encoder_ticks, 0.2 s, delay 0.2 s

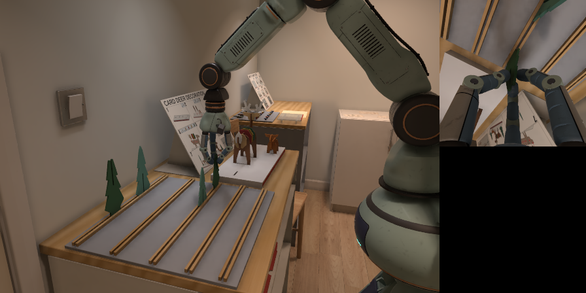R joints 5 27 99 1 46 -5, 493 -46 108, 0 0 -100, 100 -2 0, 11, tips 0 -13 147, 13 7 147, -12 7 147. Torso joints 285. Base. Camera 205 824 422, 29 -91 -29, -95 -30 0
2109,2354,3180,2061,2576,1992,11,0,-13,147,13,7,147,-12,7,147,285,0,0,2048

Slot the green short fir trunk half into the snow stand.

2109,2356,3183,2061,2569,1992,2,0,-11,147,11,7,146,-4,2,147,285,0,0,2048
